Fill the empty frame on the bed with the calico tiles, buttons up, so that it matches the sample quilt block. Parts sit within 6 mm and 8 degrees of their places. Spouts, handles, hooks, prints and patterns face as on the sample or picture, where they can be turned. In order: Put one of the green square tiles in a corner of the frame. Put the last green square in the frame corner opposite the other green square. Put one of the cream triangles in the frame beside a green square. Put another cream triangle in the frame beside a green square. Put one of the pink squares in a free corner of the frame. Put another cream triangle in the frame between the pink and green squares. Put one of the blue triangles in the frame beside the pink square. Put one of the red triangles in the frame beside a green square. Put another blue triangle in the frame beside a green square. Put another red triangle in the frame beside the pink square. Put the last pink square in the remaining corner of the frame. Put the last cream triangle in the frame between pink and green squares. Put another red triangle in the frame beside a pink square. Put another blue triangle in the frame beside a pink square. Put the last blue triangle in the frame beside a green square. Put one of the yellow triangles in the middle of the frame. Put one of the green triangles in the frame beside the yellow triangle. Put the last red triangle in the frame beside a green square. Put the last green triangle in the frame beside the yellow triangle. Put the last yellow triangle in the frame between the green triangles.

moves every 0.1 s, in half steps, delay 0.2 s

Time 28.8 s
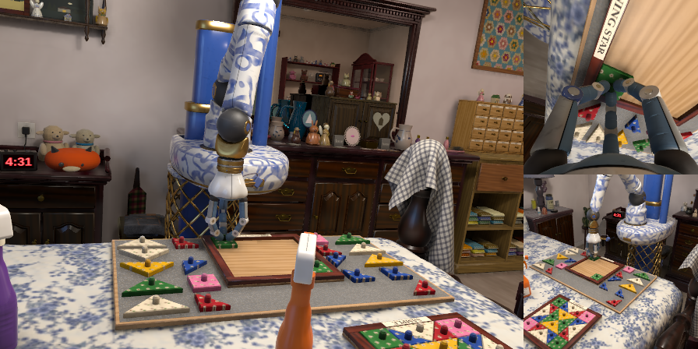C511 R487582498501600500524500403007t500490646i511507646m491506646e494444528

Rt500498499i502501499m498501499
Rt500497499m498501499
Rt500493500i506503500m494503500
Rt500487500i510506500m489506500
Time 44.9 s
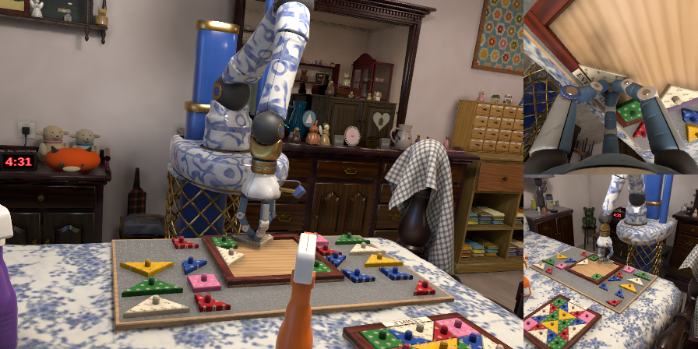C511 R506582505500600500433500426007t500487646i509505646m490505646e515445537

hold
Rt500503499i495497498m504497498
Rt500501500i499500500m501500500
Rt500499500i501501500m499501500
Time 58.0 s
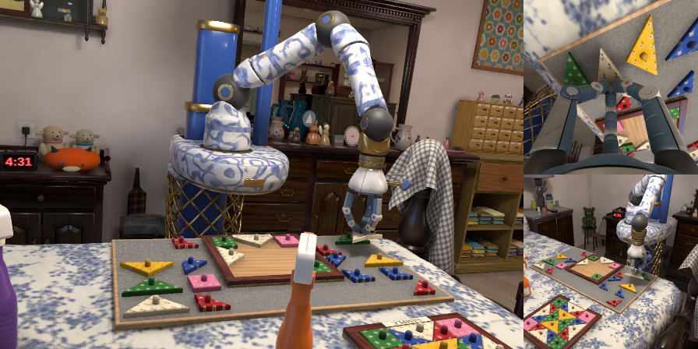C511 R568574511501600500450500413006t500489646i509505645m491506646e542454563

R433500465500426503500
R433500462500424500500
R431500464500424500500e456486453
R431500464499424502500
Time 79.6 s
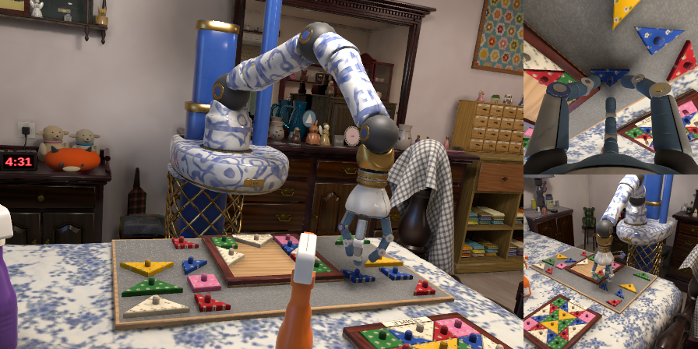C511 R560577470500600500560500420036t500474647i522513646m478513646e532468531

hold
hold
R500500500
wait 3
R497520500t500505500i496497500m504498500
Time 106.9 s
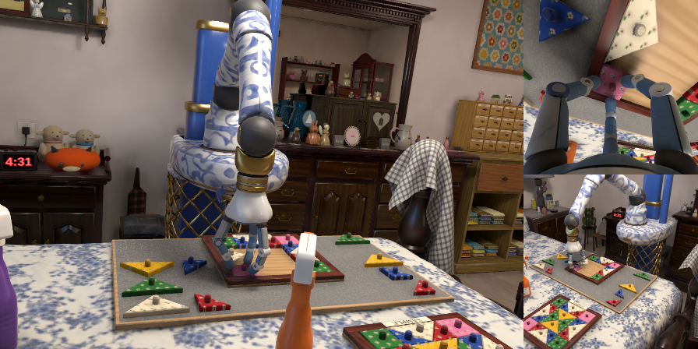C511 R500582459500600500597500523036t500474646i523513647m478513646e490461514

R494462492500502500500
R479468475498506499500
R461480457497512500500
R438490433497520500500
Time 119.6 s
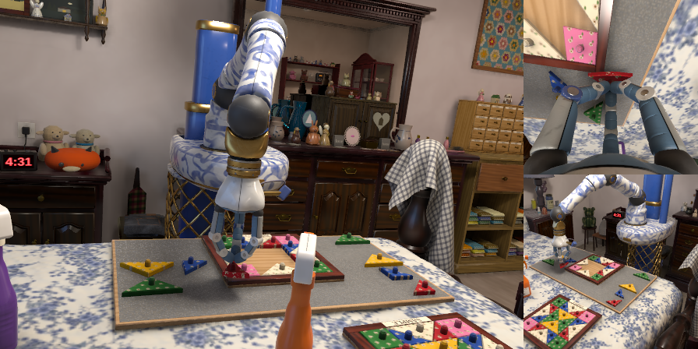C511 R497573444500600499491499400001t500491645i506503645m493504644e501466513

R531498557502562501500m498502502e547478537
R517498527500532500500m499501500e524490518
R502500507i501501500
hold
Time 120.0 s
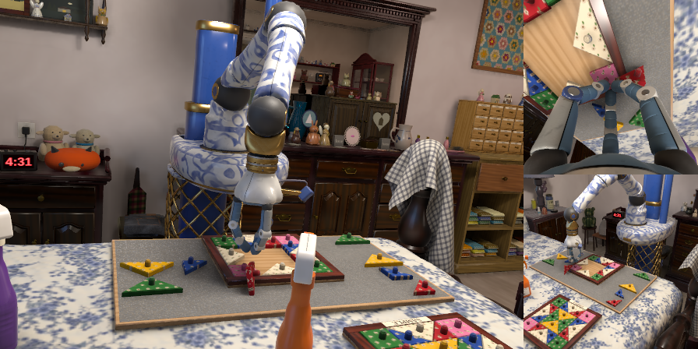C511 R505573458500600500442499418005t500489647i509505646m491505647e511459522

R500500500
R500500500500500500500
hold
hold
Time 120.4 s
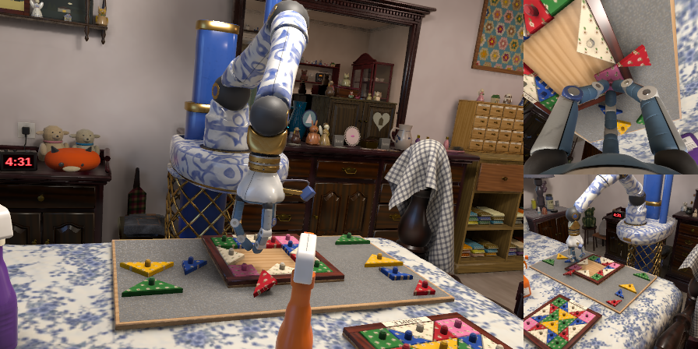C511 R505573459500600500439500421007t500489647i510505646m490506647e512459522

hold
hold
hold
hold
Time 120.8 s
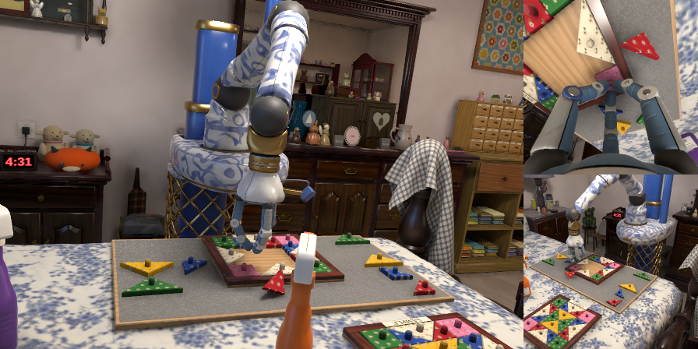C511 R505573459500600499439499421007t500489647i510506646m490506647e512459523

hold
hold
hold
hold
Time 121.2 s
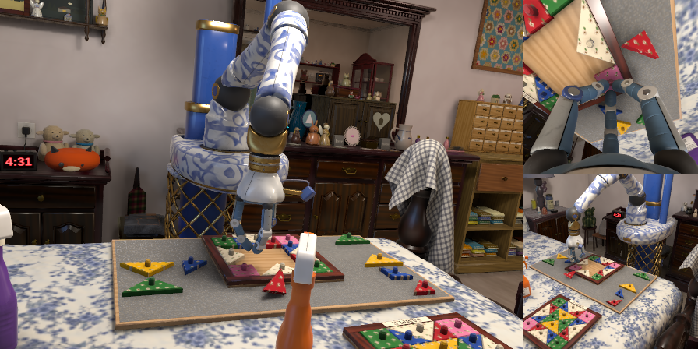C511 R505573459500600499439499421007t500489647i510506646m490506647e512459522

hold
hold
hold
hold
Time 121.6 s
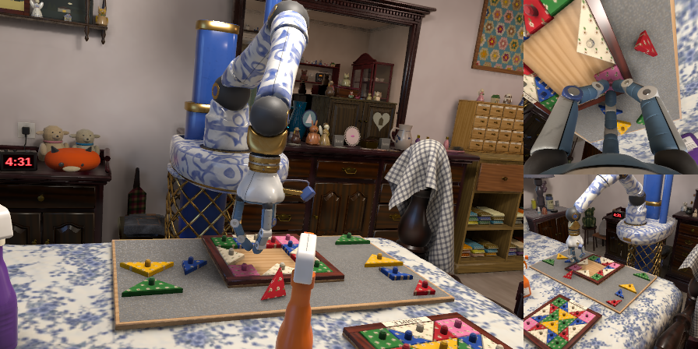C511 R505573459500600499439499421007t500489647i510506646m490506647e512459522

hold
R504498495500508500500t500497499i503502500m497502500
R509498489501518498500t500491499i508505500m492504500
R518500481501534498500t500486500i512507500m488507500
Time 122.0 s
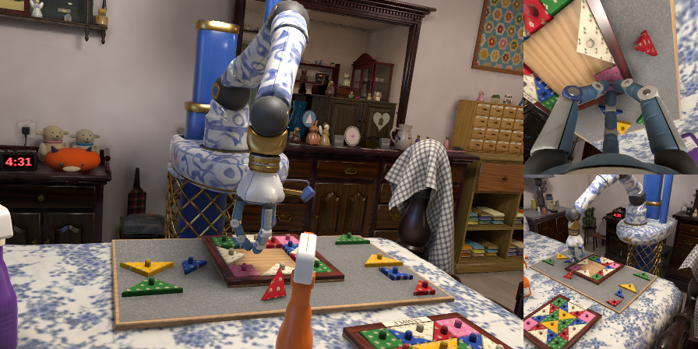C511 R505573459500600499439499421007t500489647i510506646m490506647e512459522

R523500475500548500500t500483500i515509500m485509500
R530500467500560500500t500486500i514508500m487508500
R534500466500566500500t500491500i509505500m491505500
R532502464498566499500
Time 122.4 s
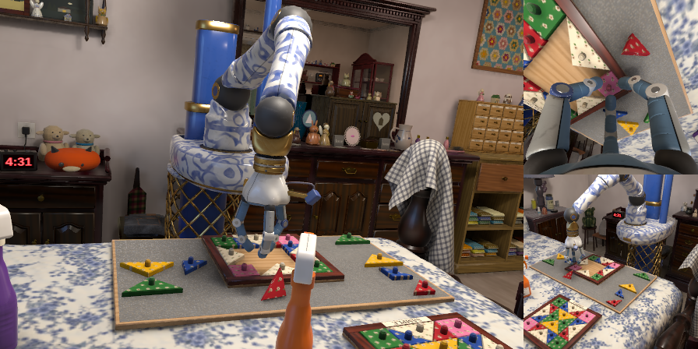C511 R508573455500600500422500437032t500475647i520512646m480512646e515463521

R531502469497560500500
R525504474498550499500
R519506480500536500500
R513510485500520500500
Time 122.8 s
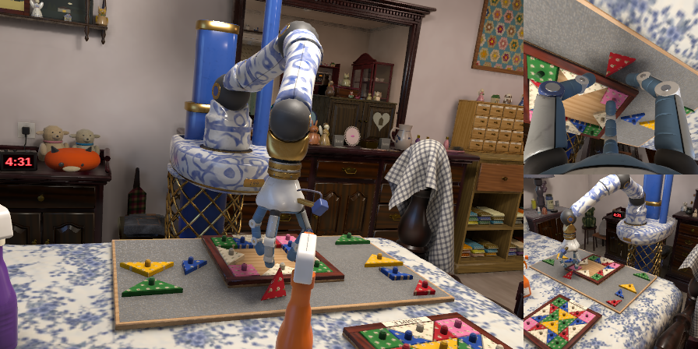C511 R515573448500600500402500479051t500466647i529517646m471517647e519471520

R509516489498508499500
R504522495498504499500
R503524497
R503524497
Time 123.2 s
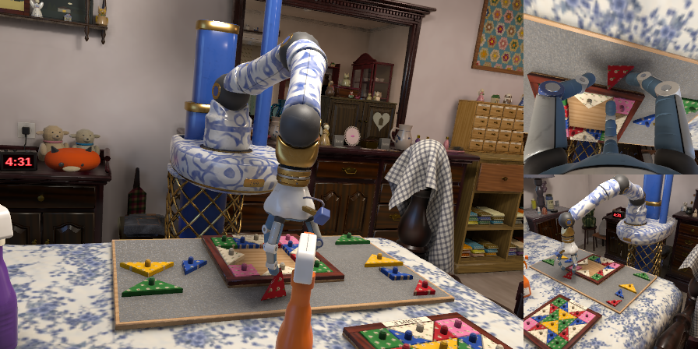C511 R518575445500600500400500496052t500466647i529517646m471517647e520476518

R502524494
R505518491
R507510488
R509504486
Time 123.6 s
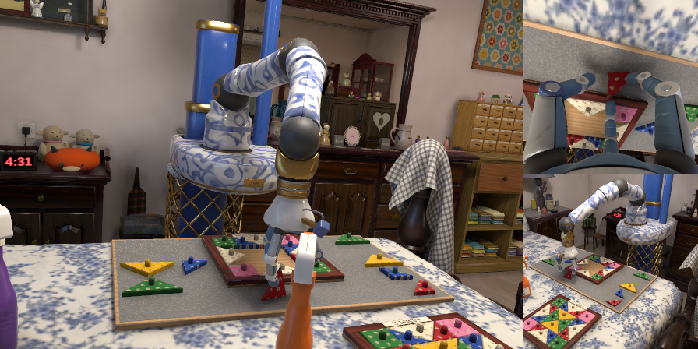C511 R519580444500600500400500497052t500466647i529517646m471517647e520480516

R509500486
R509498486
R509496486
R510494485
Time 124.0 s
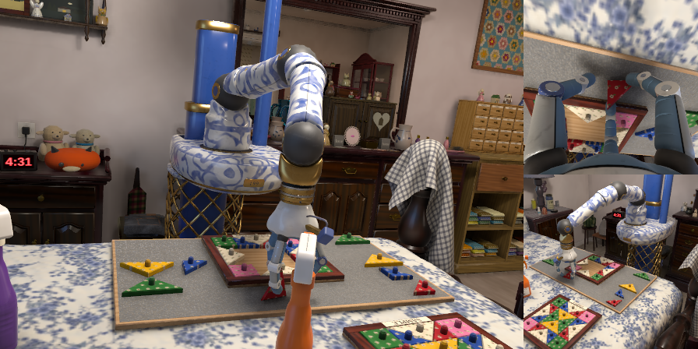C511 R520582441500600500400500497052t500466647i529517646m471517647e519484515

R511494483
R511496481
R511498481
R510498482
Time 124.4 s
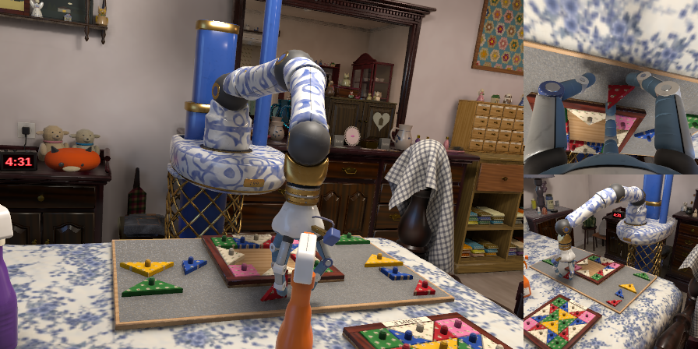C511 R523581438500600500400500497052t500466647i529517646m471517647e518487513

R510498485
R507498488
R505496491
R501492496500508500500
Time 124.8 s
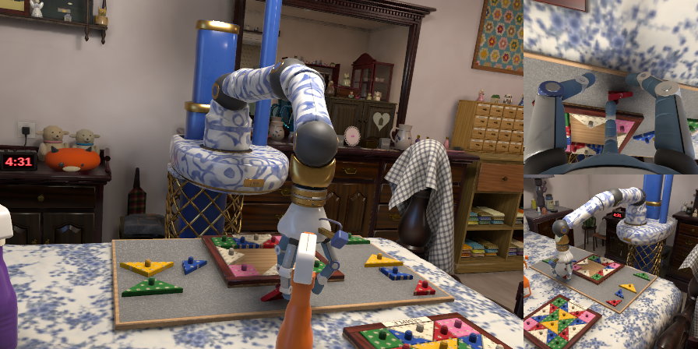C511 R525580434500600500400500497052t500466647i529517646m471517647e516492511

R497490503500520500500
R491490508500542500500
R487492510500562500500
R485496511500572500500
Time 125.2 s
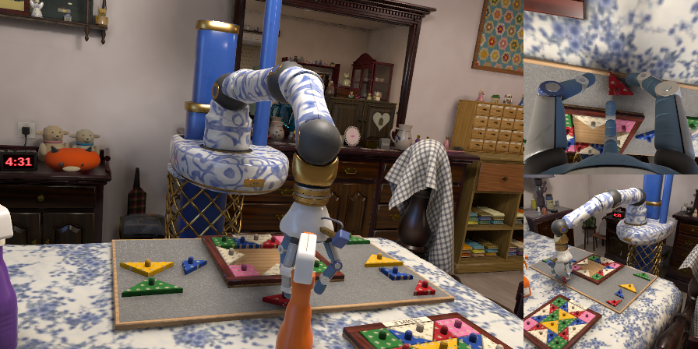C511 R525579433500600500400500504052t500466647i529517646m471517647e515493511

R485498511500574500500
R487500510500560500500e514494509
R489500507500542500500e514500509
R496500505500524500500e508498506
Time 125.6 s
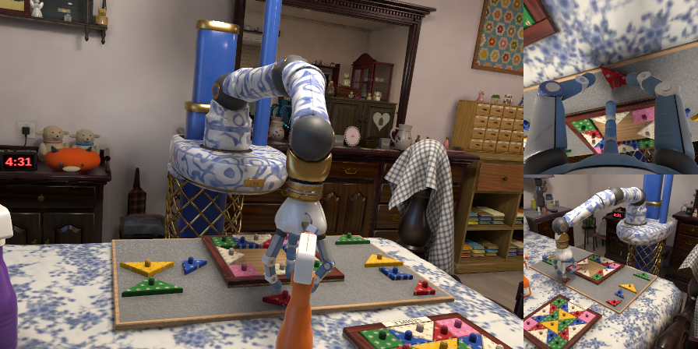C511 R522578435500600500414500551052t500466647i529517646m471517647e518489512

R499500502500512500500
hold
hold
hold
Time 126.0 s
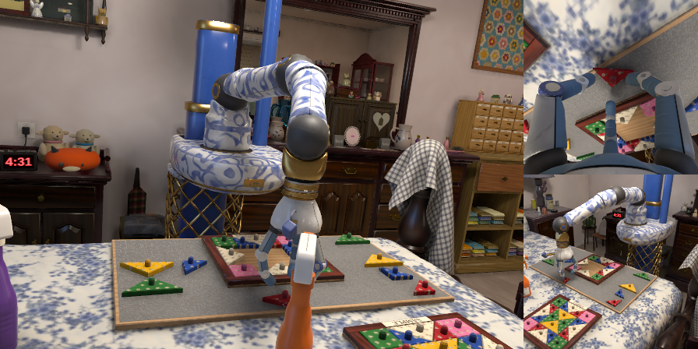C511 R521578436500600500427500568052t500466647i529517646m471517647e519489513

R497502500500504500500t500506500i496497500m505497500
R494504501500508500500t500511500i491495500m509495500
R491506498500512500500t500503499i496498499m504498499
R493508499500510500500t500501500i499499500m501499500
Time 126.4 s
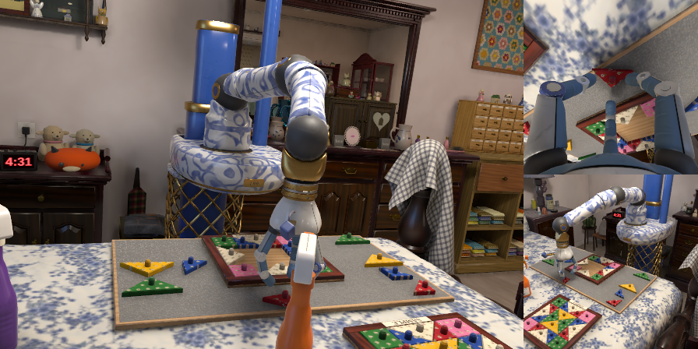C511 R521579436500600500428500570047t500469647i527516646m473516647e519489513

R497510500t500503500i496498500m503498500
R500512500t500504499i497498499m504498499
R500510500t500501500i500500501m501500500
R500508500t500499500i501500500m499500500
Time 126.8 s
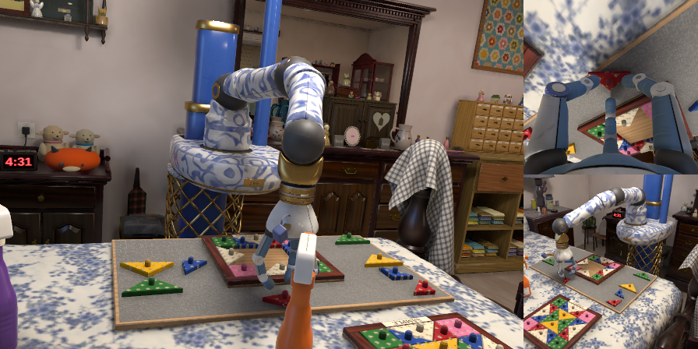C511 R520581436500600500432500573036t500474647i522513646m477513646e519490513

R502506501t500503499i497498499m503498499
R500506500t500500501i499500500m500500501
R500506500t500501500i499500500m501500500
R500506500t500503499i495497498m504498498
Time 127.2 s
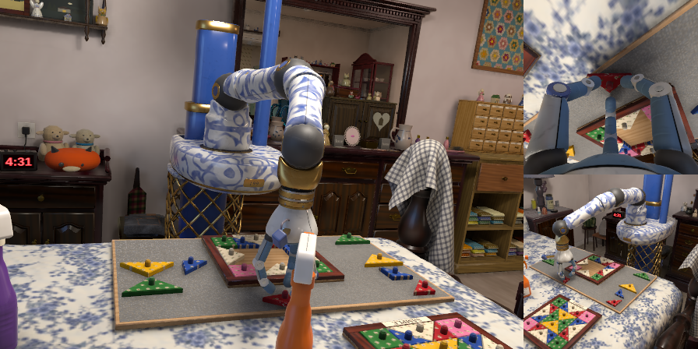C511 R520582436500600500432500573032t500476646i521512646m479512646e519491513

R500506500t500500501i501500500m499500500
R500504500t500503499i497498499m503498499
R500504500t500504499i496498499m505497499
R500506500t500501500i502501501m499501501
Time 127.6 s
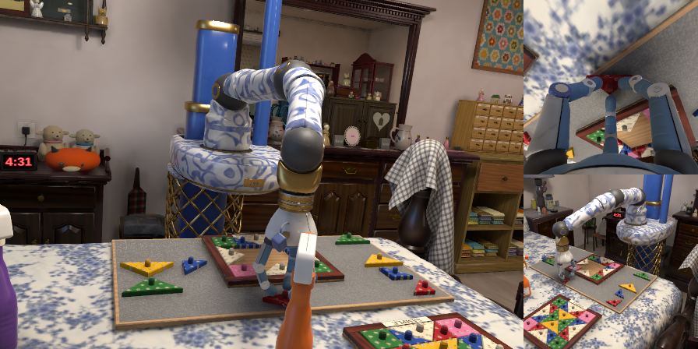C511 R519584436500600500432500573029t500477646i519511645m481511645e519492512

R500506500t500498501i502501502m498501502
R500506500i503502502
R500500500m498501501
Rt500498501
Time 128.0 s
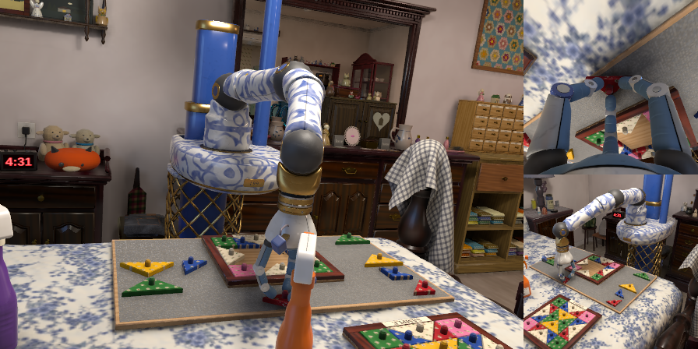C511 R519585436500600500432500573026t500479646i519511646m482510646e518493512

Rt500498501m497502501
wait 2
Rm499500500
Ri502501501m501500500
R500500500
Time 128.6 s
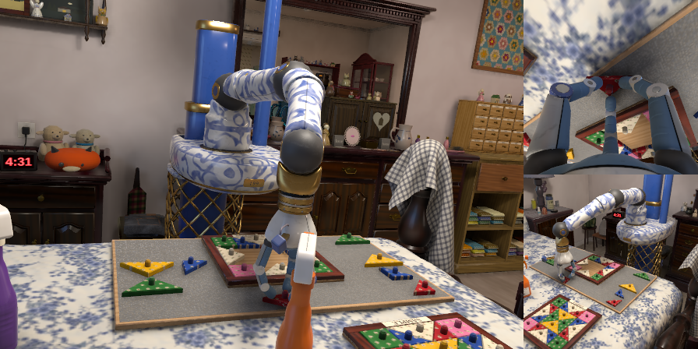C511 R519584436500600500432500573030t500477647i519511647m480512647e518493512

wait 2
R500500500t500503500i497499500m503498500
Rt500509500i492495500m508495500
Rt500504499i498499499m502498499
R500500500t500503498i495497497m505497497
Rt500504498i494497497m506496497
hold
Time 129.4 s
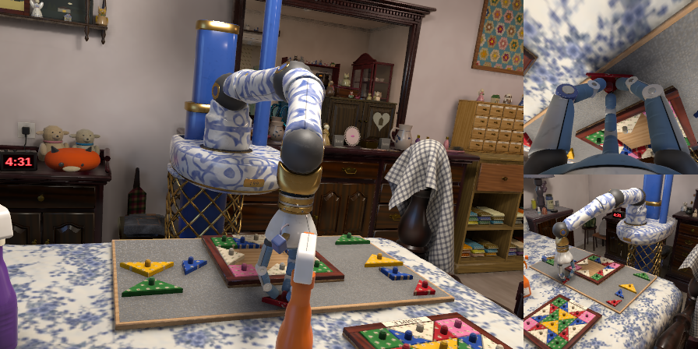C511 R519584436500600500432500573019t500483646i515509646m485509646e518493512

Rt500502502i499499502m501499502
Rt500501501i500500502m500500502
Rt500502501i499499502m501500502
Rt500502499i497498499m503499499
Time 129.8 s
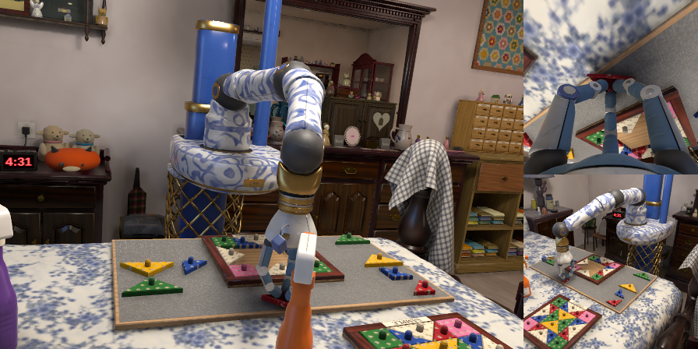C511 R519584436500600500432500573011t500486646i511507645m489506646e518493512

Rt500503499i496497498m505498498
Rt500503499m504498498
hold
Ri498499499
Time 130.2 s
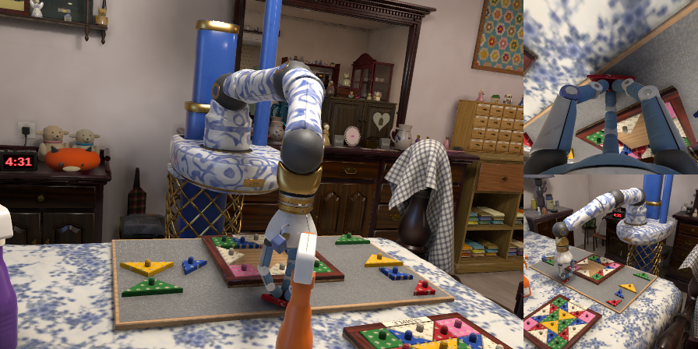C511 R520584436500600500432500573006t500488646i509505645m491505646e518493512

Rt500502499
Ri497499499
hold
Rt500502499
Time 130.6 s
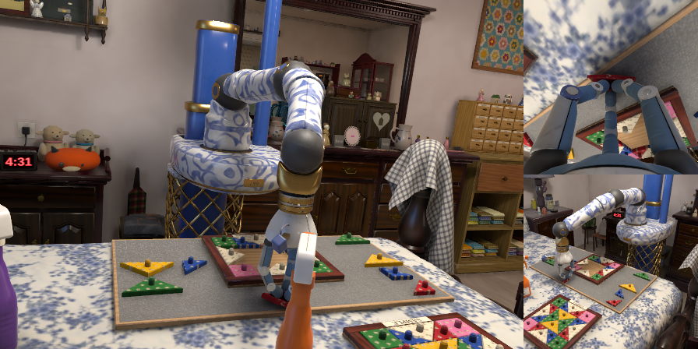C511 R520584436500600500432500573005t500489646i509505645m491505646e518493512

Rm503498499
R500496500
R500488500
R499478502
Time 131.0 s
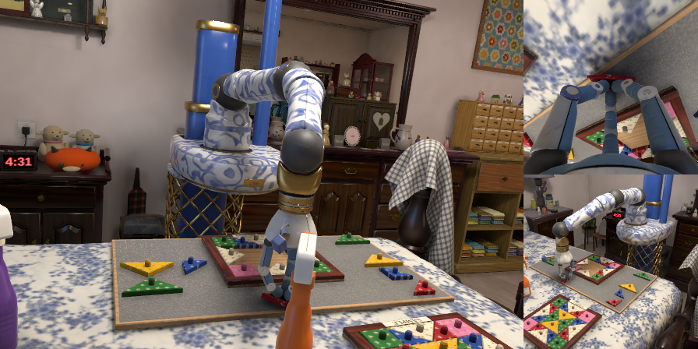C511 R520584436500600500432500573005t500489646i509505646m491505646e518493512

R499466504500496500500
R497462510500488500500
R492466522500472500500
R489474535500454500500
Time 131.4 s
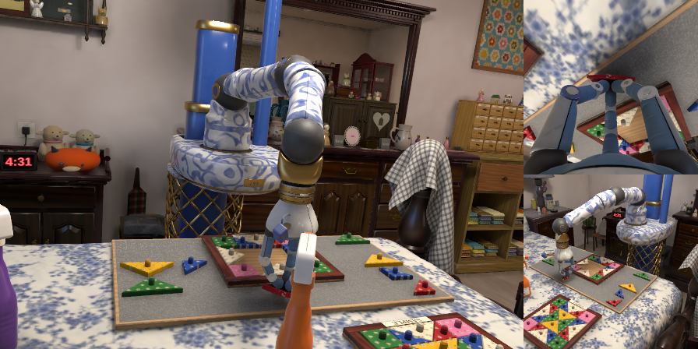C511 R519579437500600500431500572005t500489646i509505646m491505646e519489513

R485484550500436500500
R480494559500422503500
R479498563500416503500
R480500564502416501500
